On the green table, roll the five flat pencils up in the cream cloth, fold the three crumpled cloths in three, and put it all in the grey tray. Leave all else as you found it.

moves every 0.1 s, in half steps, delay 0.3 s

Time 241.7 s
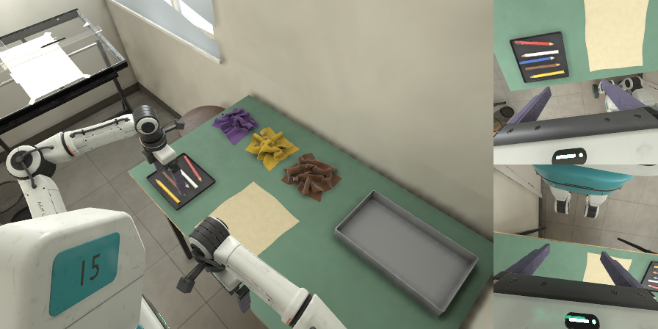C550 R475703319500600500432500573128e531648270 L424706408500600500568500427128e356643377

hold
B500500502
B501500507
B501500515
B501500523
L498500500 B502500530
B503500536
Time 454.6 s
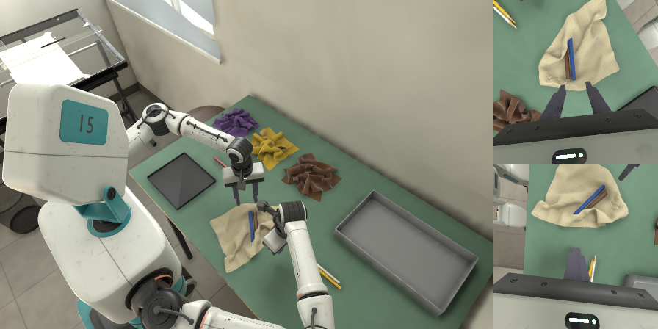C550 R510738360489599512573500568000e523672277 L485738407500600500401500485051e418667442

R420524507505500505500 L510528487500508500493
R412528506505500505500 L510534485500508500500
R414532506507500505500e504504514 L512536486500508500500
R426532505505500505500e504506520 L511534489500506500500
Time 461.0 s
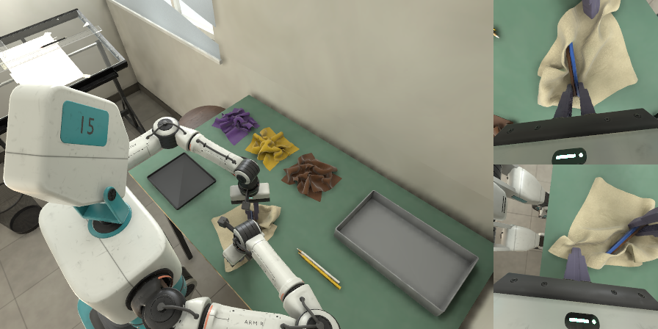C550 R477757363483597518573500568000e525680285 L489756401501600500400501495015e423678437

L500478502
L500480502
L499486508
L500488516
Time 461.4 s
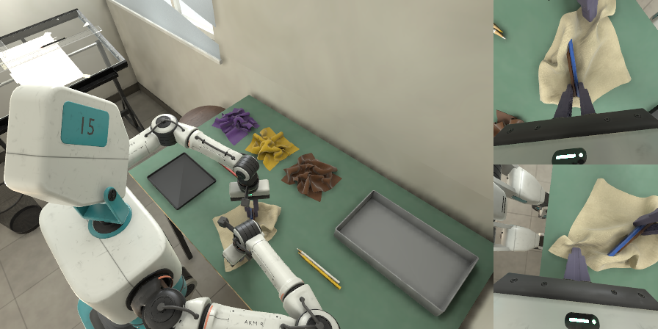C550 R477757363483597518573500568000e525680285 L489752402501600500400501495015e423675437

L499490524
L499490528
L499492526
L500494520
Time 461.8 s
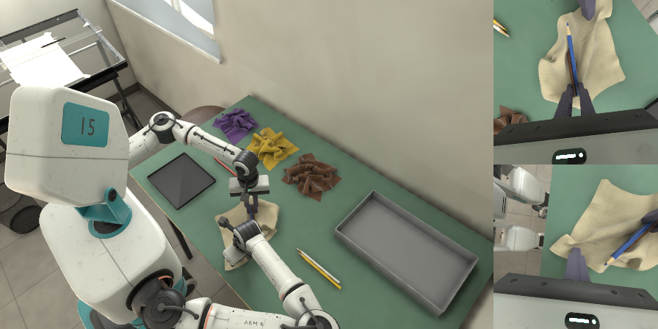C550 R477757363483597518573500568000e525680285 L489748404501600500400501496015e422673438

L501498512
hold
hold
hold
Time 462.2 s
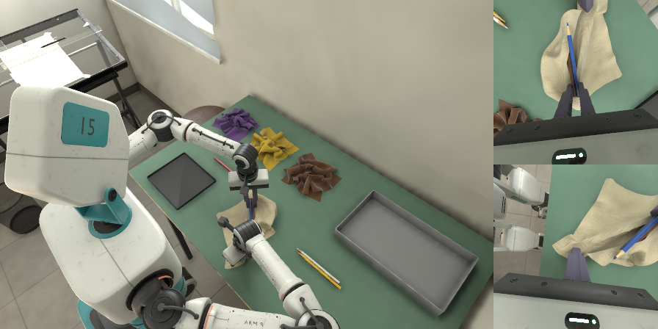C550 R477757363483597519573500568000e525680285 L489747408500600500400500496015e420673440

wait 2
L500506502
L500514504
L499522506
L499528508
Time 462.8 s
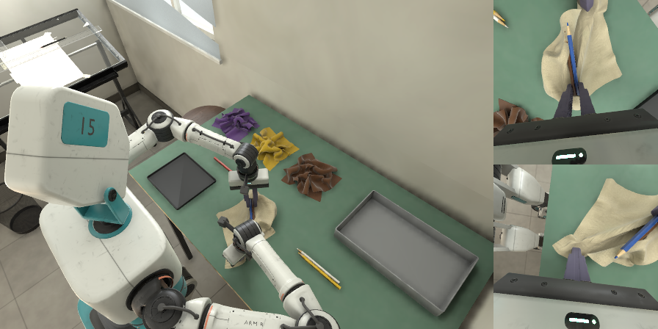C550 R477757363483597519573500568000e525680285 L489747409500600500400500496015e420673440

L499532508
L501532508
L501524506
L500516504
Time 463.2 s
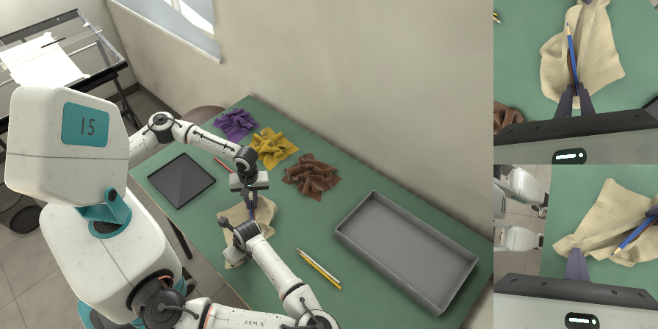C550 R477757363483597519573500568000e525680285 L488751410500600500400500496015e420676441

L500508504
hold
hold
hold
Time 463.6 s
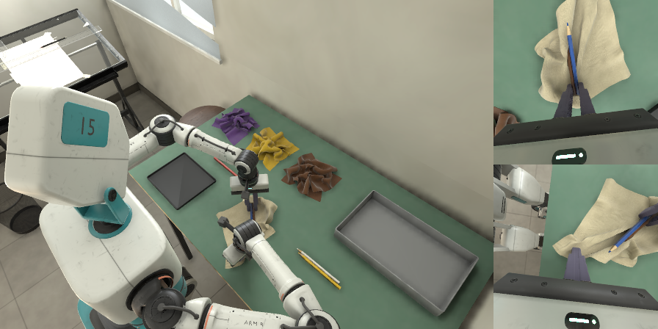C550 R477757363483597519573500568000e525680285 L488757411500600500400500496015e420679441

L500500502500498500515
hold
hold
L500500502502500500500
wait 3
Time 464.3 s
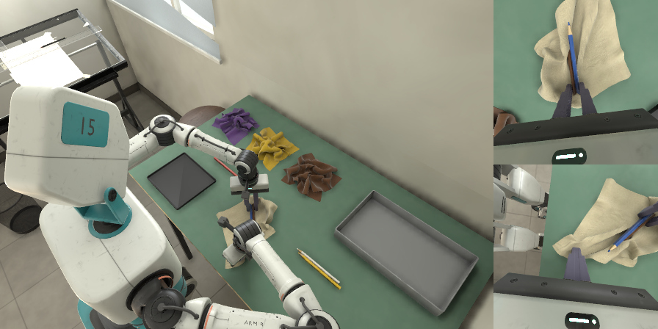C550 R477757363483597519573500568000e525680285 L488757411500600500400500495029e420679441

hold
hold
hold
hold
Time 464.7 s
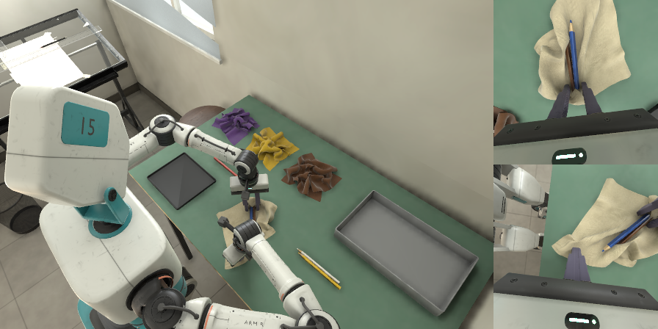C550 R477757363483597519573500568000e525680285 L488757411500600500400500495030e420679441

hold
hold
hold
hold
hold
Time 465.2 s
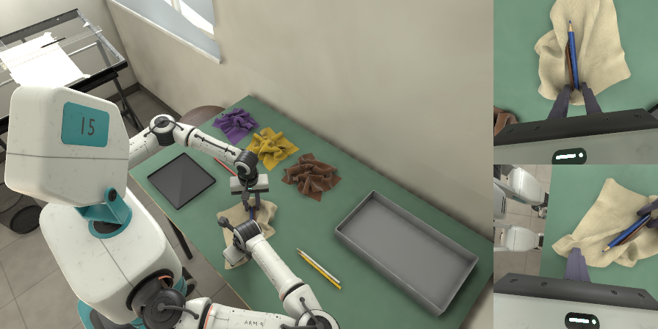C550 R477757363483597519573500568000e525680285 L488757411500600500400500495030e420679441

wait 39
L502500500
hold
hold
hold
L500494498
L500486496500500500503
